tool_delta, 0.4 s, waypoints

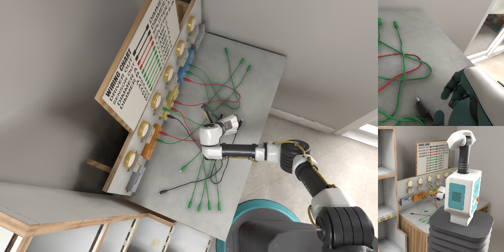R 93 1181 375, -11 94 33, 95 1 30, 10, tips 17 29 106, 17 65 108, 6 43 74, -10 40 66, -21 39 60. Base. Camera 1985, -6 96 29, 100 6 0

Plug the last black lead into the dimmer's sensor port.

R530503525488497532501t500500500i499501500m500500499r500500499l499500499 B500500500
